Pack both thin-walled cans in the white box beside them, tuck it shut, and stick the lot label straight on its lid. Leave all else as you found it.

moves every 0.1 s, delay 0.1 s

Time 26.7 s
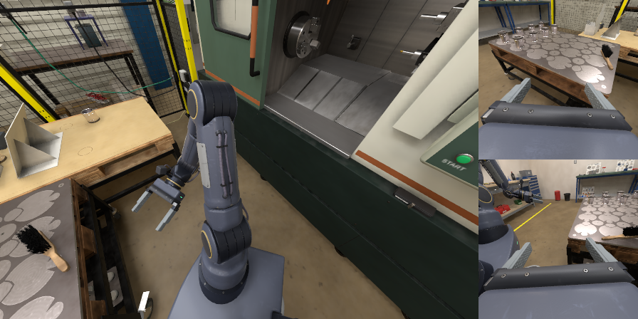C548 R424629297450526417415501552110e486544330 L373640157412536532536505593110e443543145 E425548

B537438565
B537436565
B538435567
B538436566
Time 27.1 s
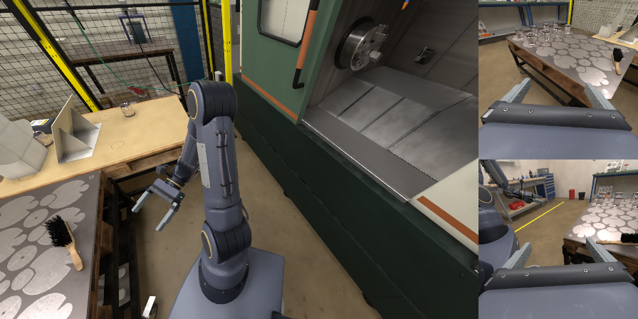C548 R424629297450526417415501552110e486544329 L373640157412536532536505593110e443543144 E425548

B539434569
B537437565
B537438565
B535442560
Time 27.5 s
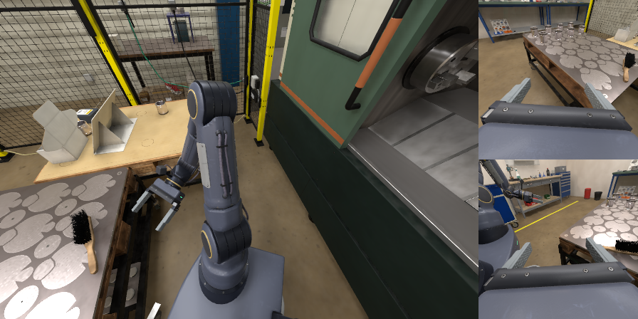C548 R424629297450526417415501552110e486544329 L374640157412536532536505593110e444543144 E425548

B533443559
B530447554
B528451550
B525455546
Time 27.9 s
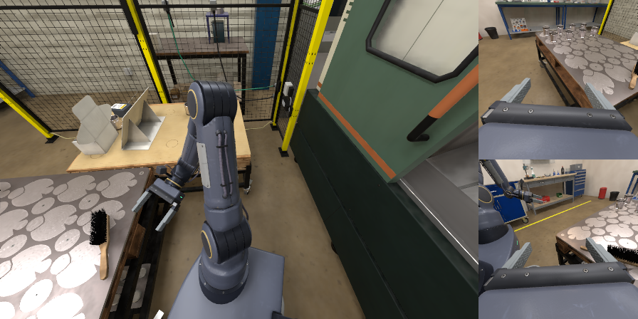C548 R424629297450526417415501552110e486544330 L374640157412536532536505593110e444543144 E425548

B522461540
B519465536
B516472528
B512478523
